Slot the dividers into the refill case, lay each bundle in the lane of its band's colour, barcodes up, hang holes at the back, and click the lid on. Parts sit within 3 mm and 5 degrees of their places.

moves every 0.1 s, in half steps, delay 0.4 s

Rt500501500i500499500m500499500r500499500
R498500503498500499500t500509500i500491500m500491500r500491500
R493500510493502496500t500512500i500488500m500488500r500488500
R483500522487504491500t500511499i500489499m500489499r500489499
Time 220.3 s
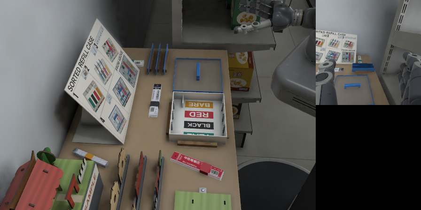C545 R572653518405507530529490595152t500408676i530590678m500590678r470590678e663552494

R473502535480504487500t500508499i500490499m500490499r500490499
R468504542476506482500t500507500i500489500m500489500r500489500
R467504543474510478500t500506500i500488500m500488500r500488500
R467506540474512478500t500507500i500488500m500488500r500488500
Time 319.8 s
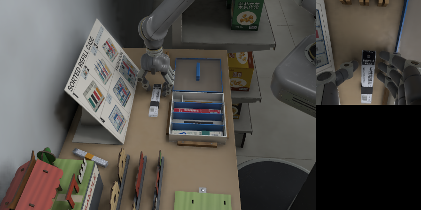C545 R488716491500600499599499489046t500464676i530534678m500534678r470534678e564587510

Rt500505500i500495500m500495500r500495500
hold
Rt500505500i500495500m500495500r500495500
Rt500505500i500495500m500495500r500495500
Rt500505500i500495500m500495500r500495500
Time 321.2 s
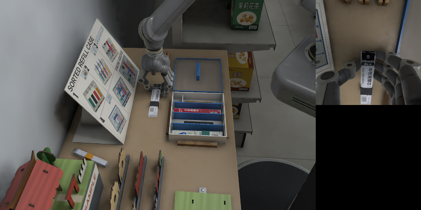C545 R488717491500600500599500489030t500471676i530525678m500525678r470525678e564587510

R514430478506478513500e539440502
R523420460510462521500e555426500
R536422445514448526500e560416491
R542432434519440526500e559418483
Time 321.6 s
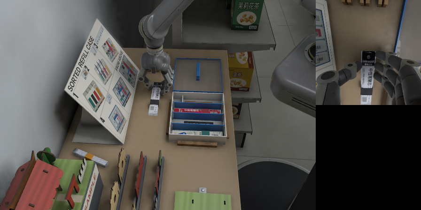C545 R488713490499600500600501491028t500473675i530524678m500524678r470524678e565585510

R544442428521436523500e551432480
R543452426521434516500e538448482
R544462424521432509500e526458481
R544476421519428500500e510470480
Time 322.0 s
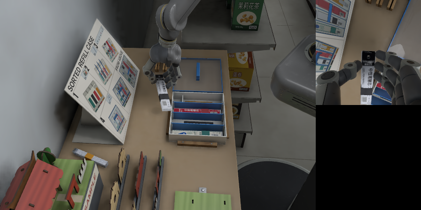C545 R494696481481598506596517524028t500473675i530524678m500524678r470524678e576569509

R543488423517428492500e496480481
R539502428515434488500e482492484
R536512433515440488500e470504488
R530520446514450493500e467512493
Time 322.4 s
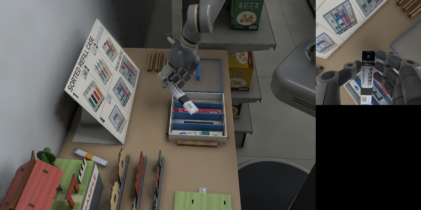C545 R504686464466594508568518571028t500473675i530524678m500524678r470524678e584556504

R524524456511460498500
R516522472506474502500
R510514485503486502500
R504506493
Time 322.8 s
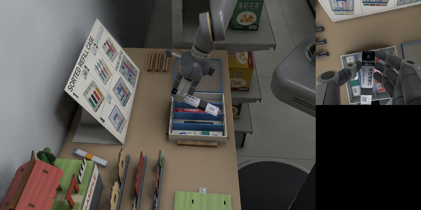C545 R512687449470595505527504596028t500473675i530524678m500524678r470524678e581553500

R501502498
hold
hold
R502506501501500498500
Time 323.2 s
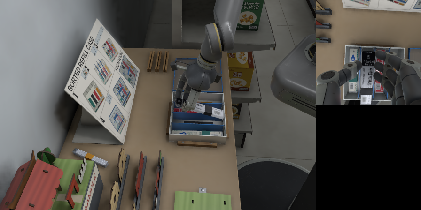C545 R515691443469595504510499599028t500473675i530524678m500524678r470524678e576556500

R502516501
R500528500
R500536500502500501500e474538511
R500540500e474542514
R500536500e478538512
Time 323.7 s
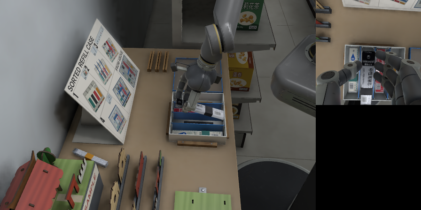C545 R515692443469595504510499599028t500473675i530524678m500524678r470524678e575557500

R502528501e485530509
R503518499e490520505
R501512498e493512503
Re497506501
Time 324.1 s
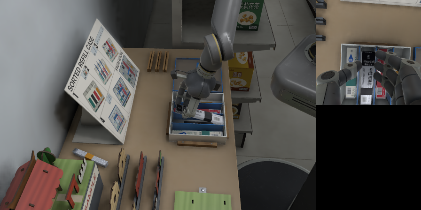C545 R515700443469595505510498599028t500473675i530524678m500524678r470524678e570564502

hold
R500500500
hold
hold
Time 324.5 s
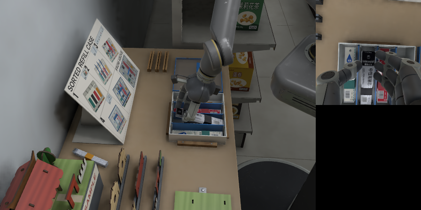C545 R515704443469595505510498599028t500473675i530524678m500524678r470524678e567569504

Rt500516495i500491498m500491497r500491497
Rt500505498i500497499m500497499r500497499
Rt500499500i500501500m500501500r500501500
Rt500498500i500502500m500502500r500502500
Rt500497500i500503500m500503500r500504500
Rt500496500i500504500m500504500r500505500
Rt500495500i500505500m500505500r500507500
Rt500497500r500507500
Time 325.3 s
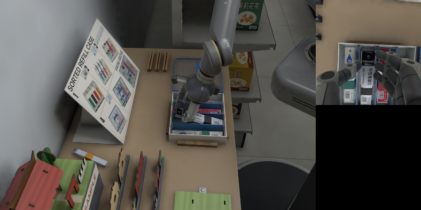C545 R515704443469595505510498599030t500471675i530525678m500525678r470525678e567569504

Rm500503500
Rr500501500
Rr500499500
hold
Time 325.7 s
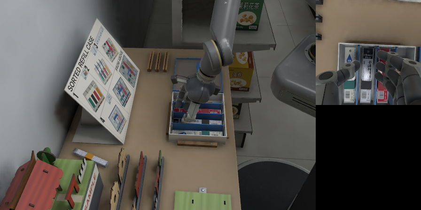C545 R515704443469595505510498599038t500467676i530529678m500529678r470529678e567569504

hold
R500490500t500505500i500495500m500495500r500495500
R498476499
R490454493498502499500i500495500m500495500r500495500e517454480
R480432487498504499500t500501500i500499500m500499500r500499500e524438470
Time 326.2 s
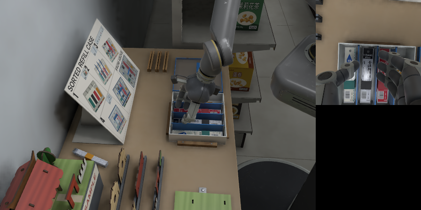C545 R515704443469595505510498599042t500466676i530532678m500532678r470533678e567569504

R460416477496506502500t500506498i500496499m500496499r500497499e524434463
R444410469494510506500t500501500i500499500m500499500r500499500e519440463
R431414460491512511500t500505498i500497499m500497499r500497499e510456466
R422424455487512516500t500499501i500501500m500500501r500499500e500474474
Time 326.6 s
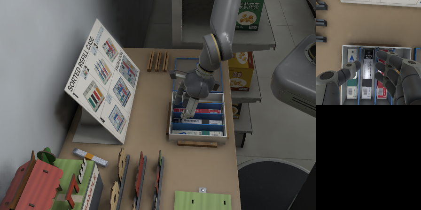C545 R514696442469595505511499599033t500470676i530527678m500527678r470528678e569564501

R416436450485512519500t500502500i500499500m500499500e489490481
R409448446484512521500t500504500i500497500m500497500r500498500e475506484
R404466443484514518500t500499501i500501501m500501500r500500501e454520482
R400482440484516511500m500501500e438532479
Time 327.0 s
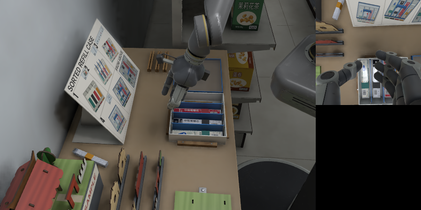C545 R501677434464593502519505598028t500473675i530525678m500525678r470526677e573551493

R398500441488516497500e419546467
R398516444490516482500i500501500e405560455
R409530449494514472500e404570450
R425538458499512468500e410576444
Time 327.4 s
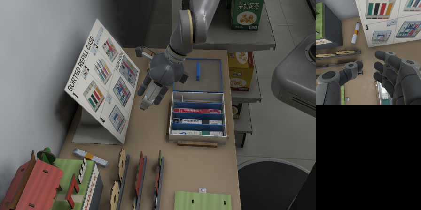C545 R480668422453588496528519594026t500475675i530524678m500524678r470525678e567551489

R436542463499510468500
R443546466501510469500
R447548471502510471500
R454550475502508475500
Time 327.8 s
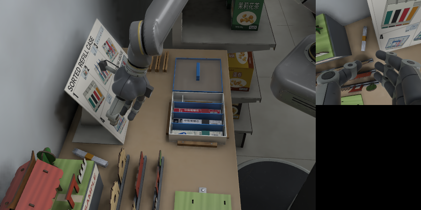C545 R460672410467594496542519589029t500473676i530526678m500526678r470526678e548564480

R463548481501506479500
R474538485503504485500
R485524490503502492500
R495512497501502498500
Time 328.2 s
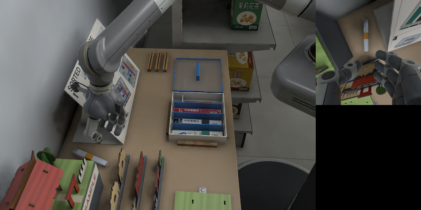C545 R448682403490599498551507586029t500473676i530526678m500526678r470526678e531581464

R497502501
hold
hold
hold
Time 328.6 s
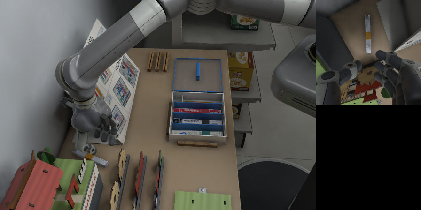C545 R444690400501600500554500584029t500473676i530526678m500526678r470526678e524594451

hold
hold
R500502500
R500510500
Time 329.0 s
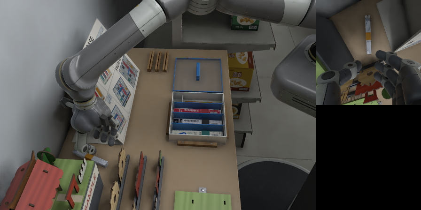C545 R443690400500600500554500584029t500473676i530526678m500526678r470526678e524595451

R502522501
R502542501
R501558503
R501566503
R501566503500502500500
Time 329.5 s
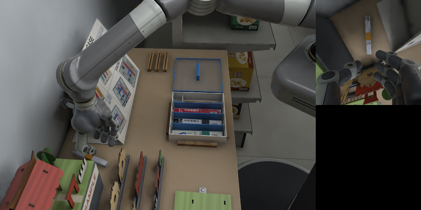C545 R443692400500600500554500584029t500473676i530526678m500526678r470526678e524595451

R499558502
R500550500
R502540501502500501500
R502528501
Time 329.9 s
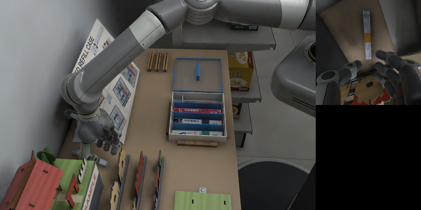C545 R443705401501600500554500584029t500473676i530526678m500526678r470526678e523602450

R500518500
R500510500
hold
hold
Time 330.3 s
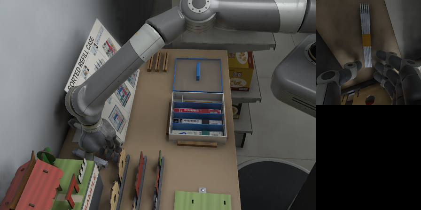C545 R444715401501600500555499584029t500473676i530526678m500526678r470526678e522609448

hold
Rt500504500i500495500m500496500r500495500
Rt500505500m500490500
Ri500495500m500495500r500495500
